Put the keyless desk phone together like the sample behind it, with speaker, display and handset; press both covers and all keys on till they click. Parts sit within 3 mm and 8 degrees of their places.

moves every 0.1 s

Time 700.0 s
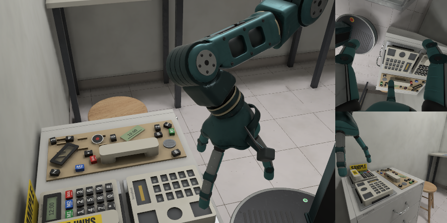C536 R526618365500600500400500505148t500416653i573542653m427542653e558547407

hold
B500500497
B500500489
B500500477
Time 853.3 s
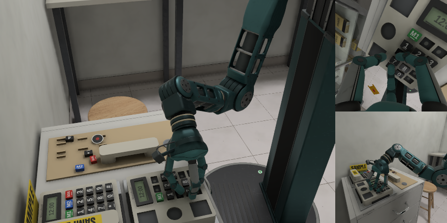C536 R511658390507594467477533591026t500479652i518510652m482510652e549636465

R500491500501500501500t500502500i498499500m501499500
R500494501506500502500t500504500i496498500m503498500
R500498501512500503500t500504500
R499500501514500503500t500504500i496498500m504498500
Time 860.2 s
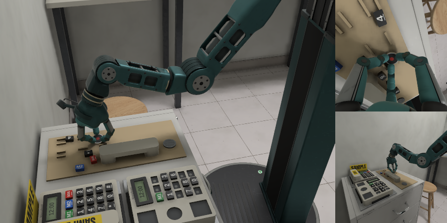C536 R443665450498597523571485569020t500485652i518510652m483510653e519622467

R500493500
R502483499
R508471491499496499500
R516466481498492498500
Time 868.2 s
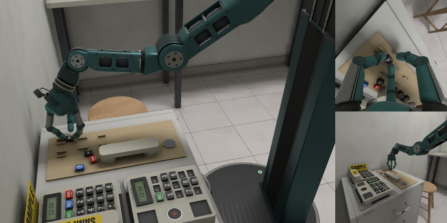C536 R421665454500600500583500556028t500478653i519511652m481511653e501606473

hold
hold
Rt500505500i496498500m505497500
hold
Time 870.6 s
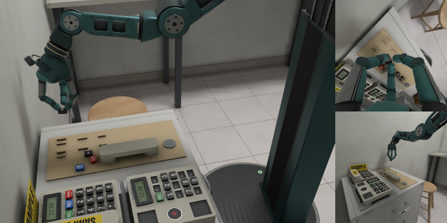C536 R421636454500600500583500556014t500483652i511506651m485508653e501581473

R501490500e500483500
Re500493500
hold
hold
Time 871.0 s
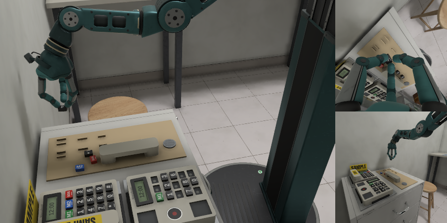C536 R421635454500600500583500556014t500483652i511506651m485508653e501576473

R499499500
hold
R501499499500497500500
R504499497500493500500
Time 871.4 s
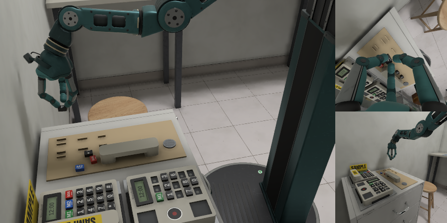C536 R422635453500600500581500559014t500483652i511506651m485508653e501576473

R509500494500486500500
R515500490500477500500
R518500488500471500500
R520499486500469500500
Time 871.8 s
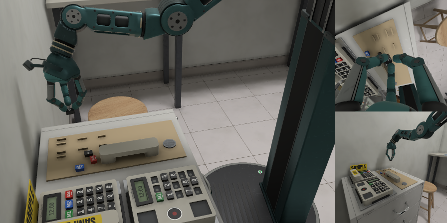C536 R428635449500600500554500584014t500483652i511506651m485508653e503579473

R521500486500468500500
R520500486500467499500
R520500486500467499500
R520500486500467500500
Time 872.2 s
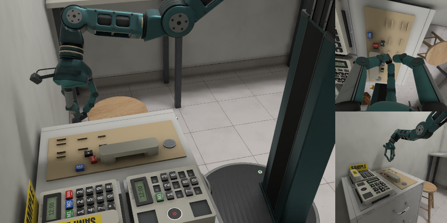C536 R437635442499600500507500600014t500483652i511506651m485508653e504579471

R520500486500467500500
R520500485500467499500
R519499485500467500500
R516499483500467502500
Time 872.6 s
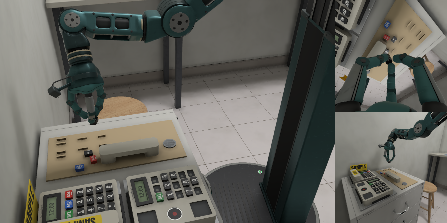C536 R446635436498600500457499590014t500483652i511506651m485508653e503578467

R512499479499468504500
R506499474498469508500
R500498470498470512500
R497498468499471514500
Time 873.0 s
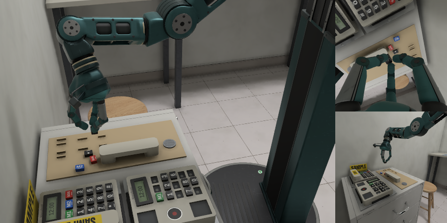C536 R447634423485599495421491561014t500483652i511506651m485508653e504576460

R497498468499471515500
R499497469500470515500
R501497470501470515500
R503498472502471514500
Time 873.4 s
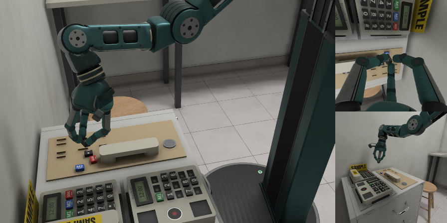C536 R446633411469594486407473526014t500483652i511506651m485508653e507575452

R505498474503471513500
R506498475504470513500
R508498477505470513500
R509498479506470512500
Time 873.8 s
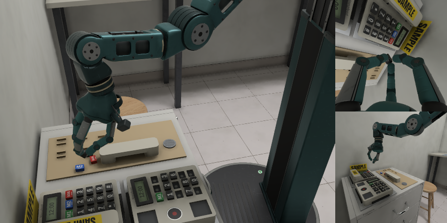C536 R448632399459588474415453476014t500483652i511506651m485508653e511577446

R511498481507470511500
R513498483508470511500
R514499485510470510500
R515499487511470509500
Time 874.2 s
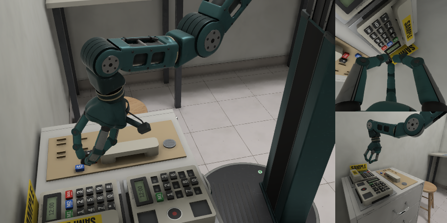C536 R454632391459585467444448436014t500483652i511506651m485508653e517579441

R516498488511470508500
R518498490511471508500
R520498490512471507500
R522499491513470506500
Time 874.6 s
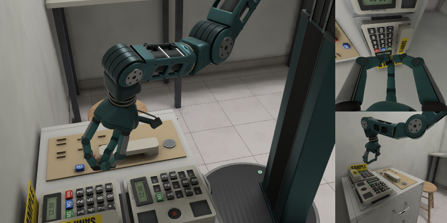C536 R462631386466587466485459410014t500483652i511506651m485508653e524582437

R523499492514470506500
R526500494514471505500
R529500494514471504500
R532501496515471503500
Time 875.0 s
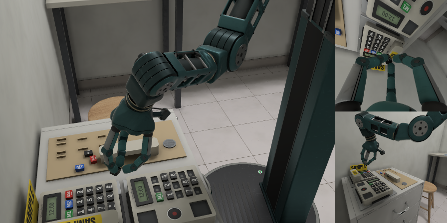C536 R474631383474592472529479407014t500483652i511506651m485508653e532586435

R537503498515472501500
R542509502515475497500
R545517507515478494500
R546525511515481493500
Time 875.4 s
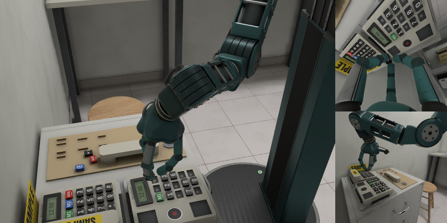C536 R493637385487598486561497421014t500483652i511506651m485508653e542591435

R543532513513485492500
R535537515511491491500
R524536514508495493500
R512529508504497496500
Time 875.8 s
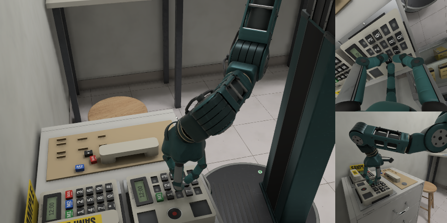C536 R507652391499600500571501429014t500483652i511506651m485508653e548595438

R503519502
R500508500
hold
hold
hold
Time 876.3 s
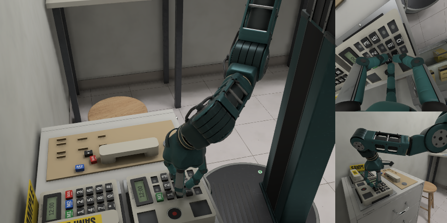C536 R508655391500600500571500430014t500483652i511506651m485508653e548595438

R499503499501501498500
R498505497502501496500
R499505497502501497500
R500504499
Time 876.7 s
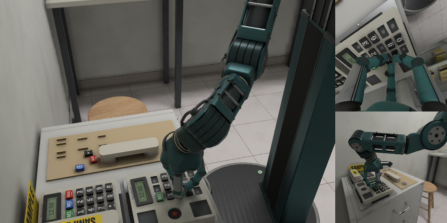C536 R507657391504600503570499429014t500483652i511506651m485508653e546593436

Rt500502499i502501500m503498498
Rt500498499i505503501m499501499
Rt500495500i508504502m495503500
Rt500494501
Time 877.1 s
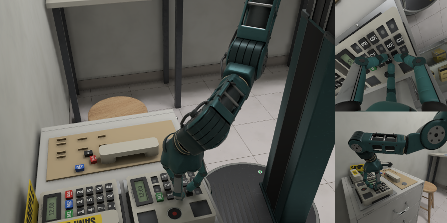C536 R507657391504600502570499429020t500481652i515509651m484509652e546593436

Rt500496501
Rt500499500
hold
hold
R500498500
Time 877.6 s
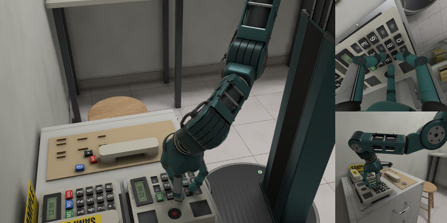C536 R507657391504600503570499429028t500478652i519511652m481511652e546593436

R499496500t500503500i498499500m502499500
R497497500499500501500t500505500i496498500m504497500
R495499499499500502500
R494500499499500503500t500505500i496498500m505497500
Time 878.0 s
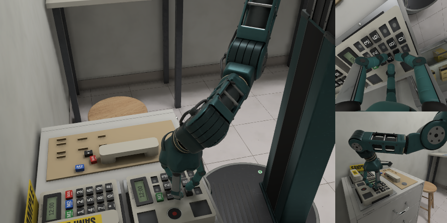C536 R506656390503600502570500429020t500482652i516509652m484509653e546593436

R495500500498500503500t500505500i496498500m505497500
R497500500t500505500i496498500m505497500
Rt500505500i496497500m505497500
R500502500t500505500i496497500m505497500
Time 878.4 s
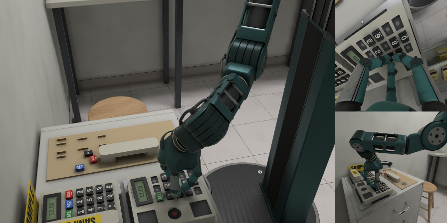C536 R505656390500600500570500429008t500488652i512507653m489506653e546594437

R500504500t500505500i495497500m505497500
R500505500t500505500i495497500m505497500
R500505501t500504500i495497500
R500507501t500503499i496498498m505497498
